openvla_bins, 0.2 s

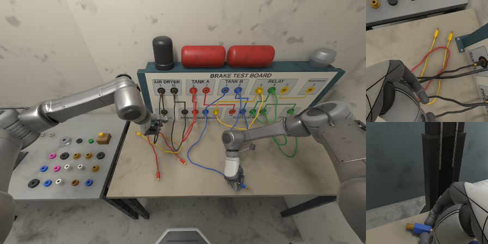R 278 304 674, 47 80 36, -58 60 -55, 2, tips 18 37 120, 19 63 122, 7 47 77, -11 44 69. L -85 7 624, 70 6 71, 62 -54 -57, 7, tips 17 -34 123, 18 -68 124, 7 -47 80, -10 -43 72. Base. Head -1 47. Camera 704, 0 -68 -73

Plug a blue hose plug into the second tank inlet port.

128 128 128 128 128 128 0 128 130 127 129 126 127 128 128 127 128 128 127 128 128 128 128 128 128 17 128 128 128 128 128 128 128 128 128 128 128 128 128 128 128 128 128
